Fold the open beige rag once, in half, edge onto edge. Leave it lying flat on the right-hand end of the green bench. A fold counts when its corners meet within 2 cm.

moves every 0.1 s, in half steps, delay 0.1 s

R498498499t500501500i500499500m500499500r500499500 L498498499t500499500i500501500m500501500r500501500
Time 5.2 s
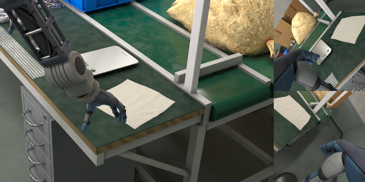C532 R485673488500600500582500557081t513490603i518589604m503589605r489590602e419560466 L418654581500600500418500443080t513510603i518411604m503411605r489410602e351554526

R499500512500494500500t500511501i500488501m500488500r500488500 L517504500500504500500t500489501i500512501m500512500r500512500
R502500534500486500500i500486501 L548510503500508500500i500514501
R502504557500478500500t500514501i500487501m500488500r500489500 L581520506500514500500t500493501m500512500r500512500
R503506572500470500500t500503500i500501500m500500499r500494500 L605526506501518498500t500495500m500505500r500505500
R506508582500464500500t500513500i500495500m500497500r500494500 L618530506501520498500t500495500i500502500m500501500r500504500
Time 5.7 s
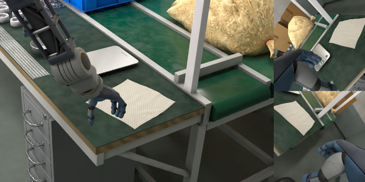C532 R486674499500600500572500569060t513503605i518575606m503577605r490577602e423562469 L434658583500600500413500451063t513500605i518425605m503424605r490424602e366556532

R506508585501462498500t500504500i500497500m500495500 L622532507503522500500t501481500i500509500m500504500
R505512584501462498500i500497500m500495501r500497500 L622534507503524500500t500493500i500505500m500503500r500501500
R505514584500460500500t500499500m500498500 L620536507501524498500t501481498i500511499m500508499
R505516584502458501500t501516498i500492499m500497499 L618538509501526498500t499508500i500495500m500499500
R503518582502454501500t500499500i500501500m500499500 L620540507501528498500m500498500
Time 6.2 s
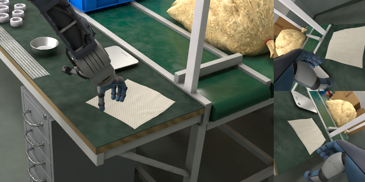C532 R488678522500600500542500591049t513510605i518571606m503573605r490572602e434568476 L467668585500600501404500471039t513483604i518434605m503430605r490425602e391568543

R506522579500452500500t501512499i500493500m500494500 L617544508501528498500t499512500e591574528
R505526576501450498500t499492500i500503500m500499500 L611546508501530498500e586580525
R503528572501450498500 L604548505501530498500
R504530565500450500500m500502500 L594548508501530498500
R504534558500450500500t500496500i500501500 L585550506502530497500
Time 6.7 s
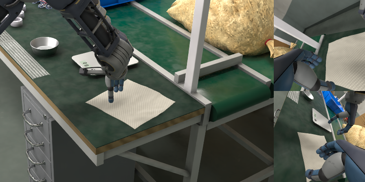C532 R490686542500600500497500600049t512509604i518571605m503570605r490572602e446580488 L496681586500600502400500498056t512495604i518426605m503426605r490425602e413590550

R503538552502450501500 L575552506502530497500
R501538546502450501500 L564552505503530500500
R501540538500450500500 L555550504503530500500
R502544531501450498500 L545552504501530498500
R502546524501450498500 L536554502501530498500
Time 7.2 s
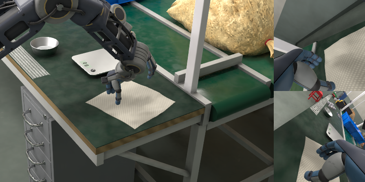C532 R491697554500600500452500588051t512508604i518571606m503571605r490572602e456597498 L513696588501600504404500527056t512495604i518426605m503426605r490425602e425616558

R500544517500452500500 L524550501501528498500
R499542512500458500500 L514544501501526498500
R498534506500468500500 L507534500501520498500
R498522503500478500500 L501524498501514498500
R498512499500486500500 L498510499
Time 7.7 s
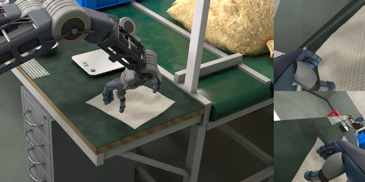C532 R491707557499600500425500566051t512508604i518571606m503571605r490572602e461612504 L518707588503600504411500546056t512495604i518426605m503426605r490425602e427637562

L498502499500502500500
hold
hold
hold
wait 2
R497496500 L497496498
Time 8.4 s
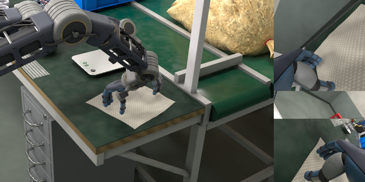C532 R491708556499600500423500564051t512508604i518571606m503571605r490572602e461613504 L518708588503600504412500547056t512495604i518426605m503426605r490425602e427639562

L497494498
hold
hold
hold
R498500499 L497500500
R500504500 L499504502
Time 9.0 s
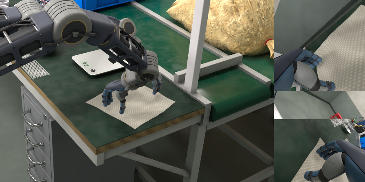C532 R491708557499600500423500564051t512508604i518571606m503571605r490572602e461612504 L518708588503600504412500547056t512495604i518426605m503426605r490425602e427638562

R499506502 L499506504
R499508502 L498506503
R499508502 L499506502
R500506500 L498506499
R498506499 L498504499
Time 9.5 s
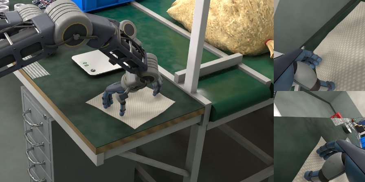C532 R491710557499600500423500564051t512508604i518571606m503571605r490572602e461615505 L518710589503600504412500547056t512495604i518426605m503426605r490425602e427643563

R498508499
R498510499 L496502499
R498508499
R498510499 L498502499
L498502499
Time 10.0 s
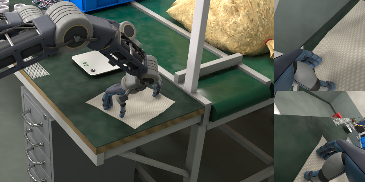C532 R491711557499600500423499564051t513508604i518571605m504571605r490572602e462616505 L518711589503600504412500547056t512495604i518426605m503426605r490425602e427644563

L498502499
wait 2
Ri499501500m499501501
hold
R498508499 L498498499
R498506499 L497502500
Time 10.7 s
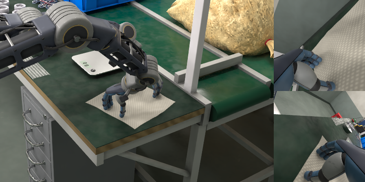C532 R491711557499600500423499564051t513507604i518571605m503571605r490572602e462616505 L518711589503600504412500547056t512495604i518426605m503426605r490425602e427645563

Rt499500501 L497504500
L497506500
hold
R498506499t499500500m499502501
Ri500499500m500499500r500495500
Rt500510499i500494500m500496500r500494500 Li499499500
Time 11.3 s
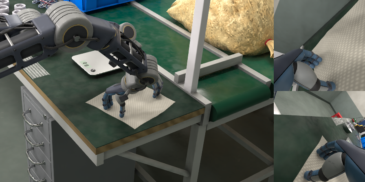C532 R491711557500600500423500564051t513508605i517571605m503571605r490572602e462615505 L518712589503600504412501547057t513496604i518426605m503426605r490425602e427646563

Rt501520497i500488499m500493499r500494500 Lt500497500i499501500m500501500r500501500
Rt501519497r500496500 Lt500493500i499510500m500510500r500511500
Ri500490499m500492499r500495500 Lt500494500
R497504498t501510498i500491499m500492499r500492500 Lt500494500i500505500m500505500r500505500
Ri500491499m500493500r500492500 Lt500495500i500499500m500503500r500503500
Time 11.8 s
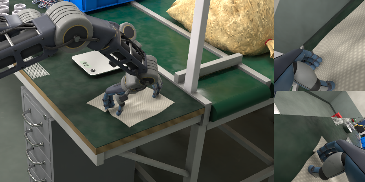C532 R491712558499600500423499564024t514526602i517563605m504562604r490562602e462616505 L518711589503600504412501547048t513493604i518429606m503434605r490435602e427646563

Rt500502500m500494500r500494500 Lt500495500m500502500
Rt499500500r500495500 Lt500494500
Rt499497501r500496500
Rt499496502i500495500 Lt500494500
Rt499495502i500496500r500498500 Lt500493500m500501500r500501500
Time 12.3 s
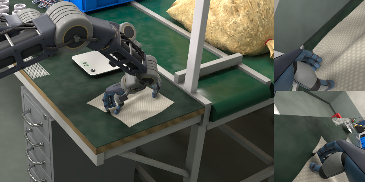C532 R491712558499600500423499564019t513526602i517560605m504557604r490554602e462616505 L518712589503600504412501547047t513491604i518427605m504436605r490436602e427646563

R502504494t500501500i500493499m500498500r500498500 L497504498t500499500m500505500r500505500
R502506494t500504499i500492499m500497500
Rt500505499i500491499r500498500 Lm500505500r500505500
Rm500498500 Lm500505500r500505500
R502506494500500497500t500503499i500491498m500498500r500498500 Lm500505500r500505500
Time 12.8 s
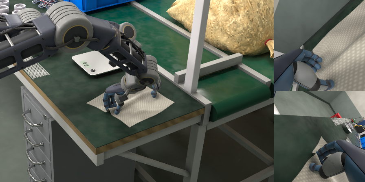C532 R491711558499600501423499564016t513528603i517560606m504554604r490552602e462616505 L518711589503600504412501547044t513491604i518427605m504441605r490441602e427645563

Ri500490498m500498500 Lt500495500i500502500m500501500r500498500
Rt500502500m500498500r500498500 Lt500489499i500505500m500501499
Lt501487499i500507500m500501499
Lt501488499m500502499r500499500
Rt500504499i500489498m500498500r500499500 Lt501488498i499510499m500504499r500502500
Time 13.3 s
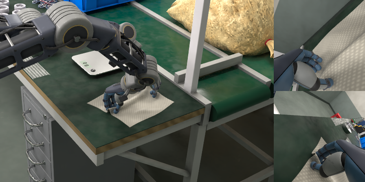C532 R491711558499600501423499564011t513531602i517558605m504551604r490549602e462616505 L518711589503600504412501547034t513484604i518429605m504444605r490440602e427645563

Rt501507497i500487497m500497499r500499500 Lt500488498i499511499m500505499r500503500
Rm500497499 L496506499t500490498i500512499m500505499r500504500
Rt501505498i500489497m500497499r500498500 Lt500492498i500511499m500505499r500504500
Lt500495499i500511499m500504500r500504500
Lt500496499i500510499m500504500r500504500
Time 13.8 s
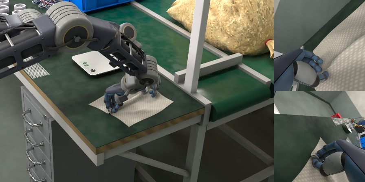C532 R491712558499600501423499564000t514537600i518550604m504548603r490548602e462616505 L519712589504600504412501547013t514469601i518436605m504451603r490445602e427646563

Rt500503500r500499500 Lt500497500i500509499m500503500r500504500
Rm500498500r500499500 Lt500496500i500509499m500504500r500504500
Ri499493498 Li500509499r500503500
Rt500504499i499492498m500497500r500498500 Lt500496499i500509499m500503500r500503500
R501502496 L493504500t500496499i500509499m500504500r500503500
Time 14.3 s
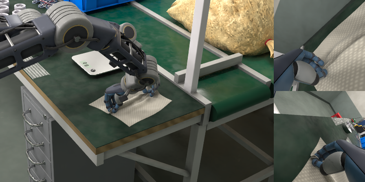C532 R491712558499600501423499564000t514537601i517550604m504547604r490546602e462616505 L519712589504600504412501547003t514464601i518442605m504456604r490450602e427646563

R501502496i500491498m500497499 Li500509498r500503500
R501500496t500505498m500497499r500498500 L494502501t500497499m500504499r500503500
R501498496 L494500501t500496499i500507498m500504499r500503500
R501496496t500506498i500491497m500497499 L496494499r500503500
R498490496t500507498 L497488498
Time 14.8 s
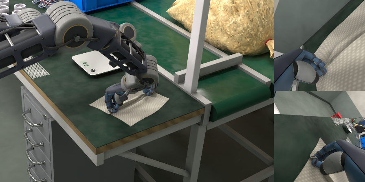C532 R491711557500600500423499564000t514536602i518549605m503546604r490543603e462615505 L518712589503600504412501547000t514461600i518450604m503460604r490455603e427645563

R500476497m500496499 L500476497498500499500t500496499i499504499m500503499r500502500
R500462497498500499500i499491497r500499500 L500462497
R508444493495500494500t500508497 L506444492495500494500r500502500
R516430485491500488500i499490497r500498500 L515428484491500488500t500495498i500505499m501503499
R524424478488500486500 L524426478489500484500
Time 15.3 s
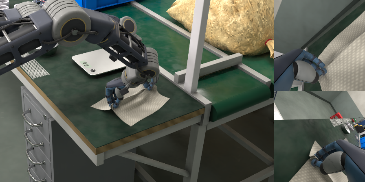C532 R493702556503600498423504564000t514536602i518549605m503545605r490543603e459607504 L520702588506600501412505547000t514461601i517450604m503461604r490458603e426636563

R528430473486500485500m500496498 L530430473488500483500
R530446473486500485500t500509496i499490496 L528446473486500485500t500494498m500504499
R528464476488500486500 L525464476488500486500r500501500
R516482485493500490500 L516482485493500490500i500505498
R505492494 L506494492t500493497i500506498m501504498r500502500
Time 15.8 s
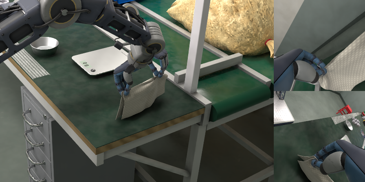C532 R501688549516598487425521563000t514536602i517548605m503545605r490541603e454599503 L527688581519598490414521546000t514462602i517450604m503462605r490459603e426636563

Lt500492497
L497498498
hold
hold
hold
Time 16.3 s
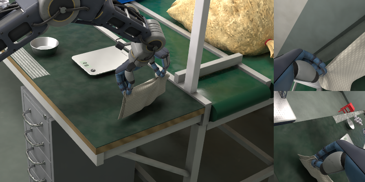C532 R501687549517598486425522563000t514536602i517548605m503544605r490541603e454599503 L528688581520597490414522545000t514462602i518451604m504462605r490460603e426635563

hold
hold
L497500498
hold
hold
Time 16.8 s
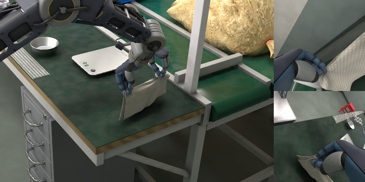C532 R501688549517598486425522563000t514536602i517548605m503544604r490541603e454599503 L528688580520597490414522545000t514462602i518451604m504462605r490460603e426635563

hold
hold
hold
hold
hold
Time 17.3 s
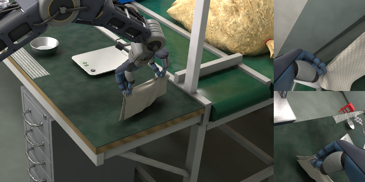C532 R501688549517598486425522563000t514536602i517548605m503544604r490541603e454599503 L528688580520597490414522545000t514462602i518451604m504462605r490460603e426635563

hold
R486506509495500494500 L484504511495500494500
R469516522490500487500 L468514523491500488500
R452530537488500486500 L452530537488500486500
R443546542490500487500 L443546542488500486500
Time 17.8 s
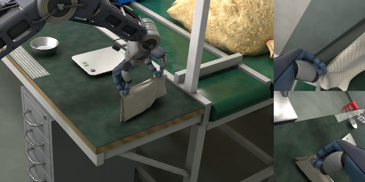C532 R497690552522596482426529561000t514536602i517548605m503544604r490541603e450597508 L524691584525596486415529544000t514462602i518451604m504462605r490460603e422630569

R440556547490500487500e462510557 L438556549490500487500
R440556547491500488500 L440554547491500488500
R443550542493500490500 L444550541493500490500
R452542537493500492500 L451544536493500492500
R461532528496500495500m501497499 L461532528
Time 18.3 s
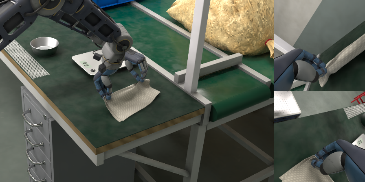C532 R483704564532591474430541558000t514536602i517548605m503544604r490541603e441600522 L509705595535591478419542541000t514461602i518450604m504464604r490460603e412635582

R472522521 L472522521e490518513
R484508511 L484508511e502508501
hold
R498498499
L498498499
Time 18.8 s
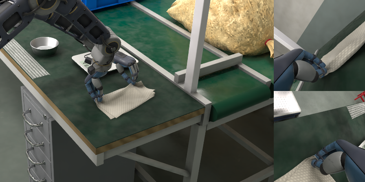C532 R478708568533590473431543558000t514536602i517548605m503544605r490541603e439602524 L504709600536590476419543541000t514461602i518450604m504465604r490460603e411637584

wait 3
R500498497
hold
L500496497
hold
hold
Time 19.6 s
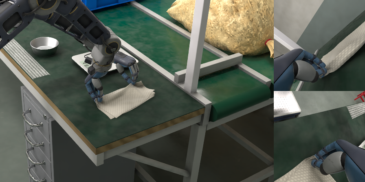C532 R478708568533590473431543558000t514536602i517548605m503544605r490541603e440602524 L505709600536590477419543541000t514461602i518450604m504465604r490460603e411637584

L497498500t500493497
R494498501t500502499i501497498m500503500r499506500 L496498502t499500499i499501499m499494501r499494501
R488496506t499488502i501509500m500513501r500513501 L490496507t499515502i500492501m499484503r499483501
R483492512t499479502i501517500m500518500r500520500 L482492511t498524502i500485501m499475502r499476500
R474484521500500503500t499478502i500518500m500514500 L473484520502500501500t499524502i500485501m500474502r500481499
R469476524502502504500i500511500m500511500r501509499 L468476523503500502500t499515501m500485499r501490499
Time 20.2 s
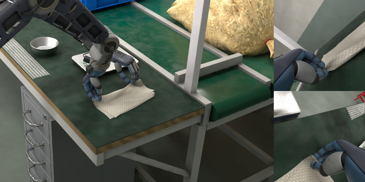C532 R476708570533590473431543558022t513523604i518558605m503557605r489556603e438601525 L502708602536590477419543541020t513477604i518441605m503447606r488442603e409634586

R475468516508510503500t500494500r500507499 L474468518504498505500m500492499r501495499
R488462506510520503500 L483462510504494508500i500499500
R497460500512528504500 L482458504504492511500
R501458496512532504500 L476456505506492512500
R506456489512534504500 L472458504506492512500
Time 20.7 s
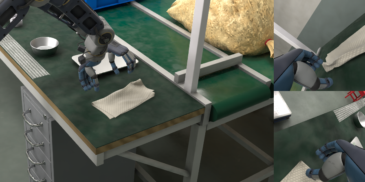C532 R471698573524594475442535574039t513513604i518566605m503565605r489566602e436593521 L495698606530594482414534538040t512487604i518434605m503434605r489435602e406620585

R510458483512534504500e497466470 L470460500504492511500
R516462479512532504500e498468469 L466460499504492511500
R520464473514532505500e503470462 L461462498506492512500
R525466466514532505500 L455464496505492514500
R530466463512534504500 L452466494505492514500
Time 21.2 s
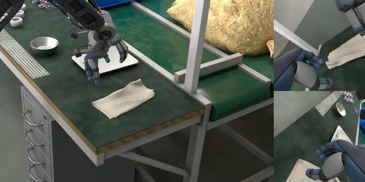C532 R475689568515597480464524590039t513513604i518566605m503565605r489566602e436584511 L487689607522597488409524533040t512487604i518434605m503434605r489434602e401603581

R535466456512534504500 L448466493504492511500
R539470452513532502500 L443468492504492511500
R545472446513532502500 L439472492506492512500
R550474440512532504500 L436474489506492512500
R555476434512532504500 L430474487506492512500
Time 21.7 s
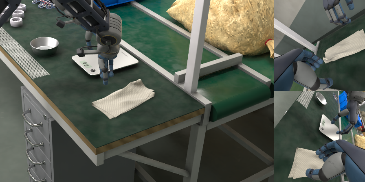C532 R487681554506599489496511599039t513513604i518566605m503565605r489566602e439578498 L470681605511599495404512526040t512487604i518434605m503434605r489434602e393588574

R557476430512532504500 L425476486504492511500
R558480429512532504500 L427480488504492511500e472454467
R556484432512528504500 L431484488504492511500
R548486443509522502500 L442486487503494510500
R535490456506516502500e508502483 L454490491502496507500
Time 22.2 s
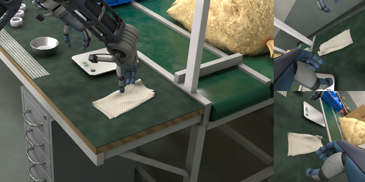C532 R501676538501600498520502598039t513513604i518566605m503565605r489566602e443577485 L453677602502600499402502520040t512487604i518434605m503434605r489434602e385576566

R518494476 L475494494
R506498492
hold
hold
hold
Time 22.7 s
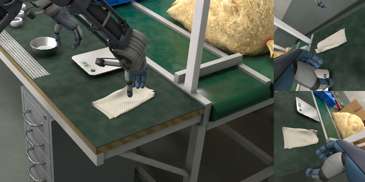C532 R505676534500600500525500597039t513513604i518566605m503565605r489566602e443577484 L448676601500600500402500519040t512487604i518434605m503434605r489434602e383574565

hold
R497498500 L497498500
R496498502500502500500
hold
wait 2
R493500510500494500500t500505500i500498500m500499500r500498500 L526502495502502501500t500487500i500512500m500512500r500512500
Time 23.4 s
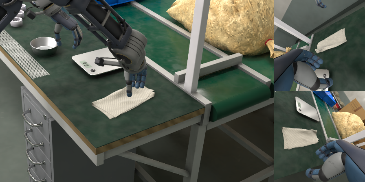C532 R504676534500600500526500597039t513513604i518566605m503565605r489566602e443577485 L448676602500600500402500519040t512487604i518434605m503434605r489434602e383574565

R487504520500486500500t501513498i500493499m500496499 L556504489503506500500
R481508528501480498500t500507500i500497500m500498500 L580508483506510499500t500488500i500512500m500512500r500512500
R478510533501478498500t500498500i500500501 L597510480506512499500t501495499i500503499m500501500
R477514538500474500500i500502501 L606512479507512498500t502484494i500509497m500504498
R476516539500472500500i500501500 L606516479508512499500t501496498i500504499m500502499
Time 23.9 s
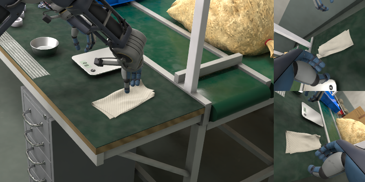C532 R500678541500600500511500599031t513519604i518563606m503563605r489564602e445580488 L467678598500600503403499526014t513473604i518447605m503446605r489448602e396582565

R476520539500472500500 L603518480508514499500t502484494i499511497m500507498
R474522538500470500500 L603522480510516497500t503478488i499514494m501509497
R475528536500466500500 L600526483510518497500t499507503i500497501m500500501
R478530536502464501500 L598530483510518497500t500500501i500502500m500499501
R478534536502464501500 L588534486510518497500t499513505i501496502m500495503
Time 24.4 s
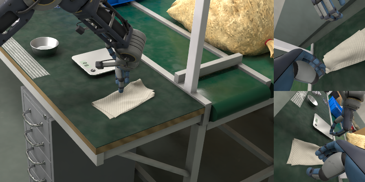C532 R494685552500600500482500598035t513516604i518563605m503563605r489564602e450587493 L495685594502599511408498540000t513462601i517453604m504453603r489448602e414600562

R479536532500464500500 L577536488511518498500
R481540526500464500500 L563538492511518498500m500498501
R485544524500462500500 L554542495510518497500t500503501
R488546519500462500500 L541546498510518497500
R489548514500466500500 L530548500510518497500
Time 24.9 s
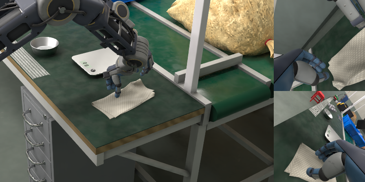C532 R490697560500600500446500584035t513516604i518563605m503563605r489564602e456600501 L515697591507598520417494556010t512472604i518449605m503449605r489448602e425623561

R492550511500472500500 L518550503508514499500
R493552510500480500500 L508552506506508499500
R495546504500490500500e508540519 L500544507504504498500
R497534500 L494532508
R497516500 L495516504
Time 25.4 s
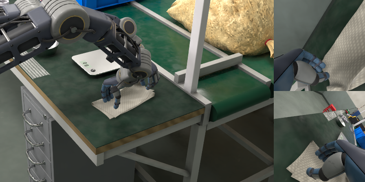C532 R488709562499600500434500575035t513516604i518563605m503563605r489564602e460611505 L517709593509597524422492562010t513472604i518449605m503449605r489448602e427637563

hold
hold
L497498498
hold
hold
